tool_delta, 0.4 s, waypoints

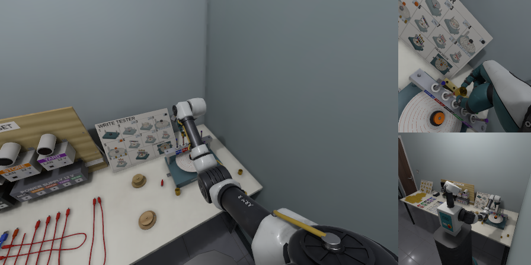R -86 490 616, 0 100 0, -60 0 80, 8, tips 15 30 124, 16 62 125, 7 45 63, -10 42 56, -22 41 51. Base. Camera 736, 0 62 78, 100 0 0

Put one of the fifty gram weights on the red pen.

R505501517500500500492t501510497i502490497m500500500r500500500l500500500 B500500500
